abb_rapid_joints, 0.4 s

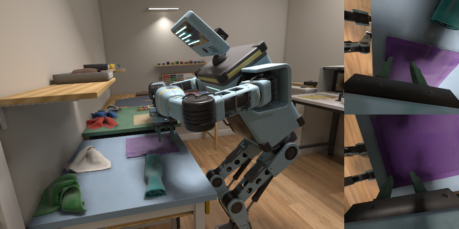R joints 108 37 -77 118 -96 87 -11, 442 -92 814, -1 22 -98, 100 0 -1, 46. L joints 117 29 -86 114 86 -87 -6, 443 65 815, -1 -11 -99, 100 0 -1, 46. Torso joints 309. Base. Camera 566 949 1162, -17 -95 -25, -98 19 -5
T_ROB_R: MoveAbsJ [107.8,37.0,-76.5,117.8,-96.3,86.9,-11.5], vmax, fine, tool0;
T_ROB_R: g_MoveTo 46.4;
T_ROB_L: MoveAbsJ [117.0,29.4,-86.5,113.8,86.1,-86.6,-5.7], vmax, fine, tool0;
T_ROB_L: g_MoveTo 46.3;
Set_torso [309.4];
Set_base [0.0,0.0,0.0];

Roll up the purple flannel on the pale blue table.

T_ROB_R: MoveAbsJ [104.5,38.1,-78.7,122.2,-101.7,84.8,-8.3], vmax, fine, tool0;
T_ROB_L: MoveAbsJ [114.0,30.1,-88.7,118.3,81.0,-84.7,-1.8], vmax, fine, tool0;
Set_base [0.0,-0.1,0.0];
